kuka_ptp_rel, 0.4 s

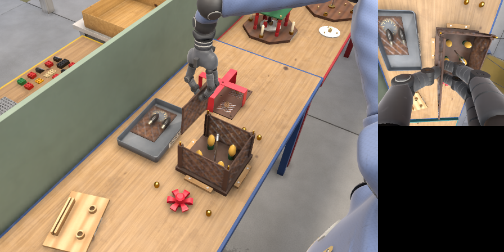R joints 134 43 -131 102 -72 37 -44, 739 -324 297, -10 15 -98, -99 -11 8, 0, tips 0 -11 176, 15 11 177, -15 11 177. Torso joints 634. Base. Camera 172 504 1161, 41 -56 -72, -79 -61 2

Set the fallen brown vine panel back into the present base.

PTP_REL {A1 -0.41, A2 0.44, A3 0.23, A4 0.73, A5 0.56, A6 -1.12, A7 1.10}
